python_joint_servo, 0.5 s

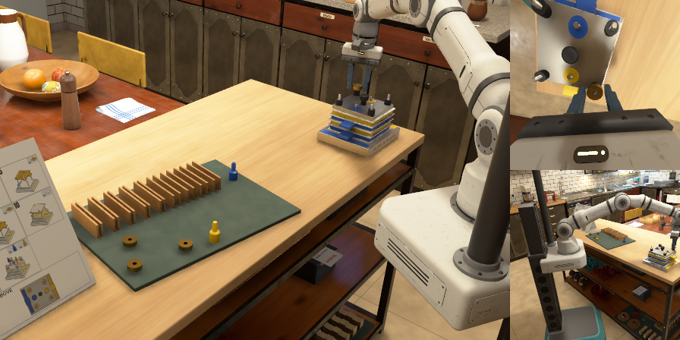R joints 10 63 49 0 69 -149, 777 -122 140, -2 1 -100, 65 76 0, 35. Torso joints 550. Base. Camera -692 854 775, 80 -36 -48, -38 -92 5
arm.servo_j([0.171, 1.102, 0.853, 0.008, 1.205, -2.608])
arm.gripper.move(0.035)
torso.move(0.550)
base.move(0.000, 0.000, 0.000)

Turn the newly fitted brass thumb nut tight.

arm.servo_j([0.171, 1.100, 0.859, 0.008, 1.201, -2.616])
arm.gripper.move(0.000)
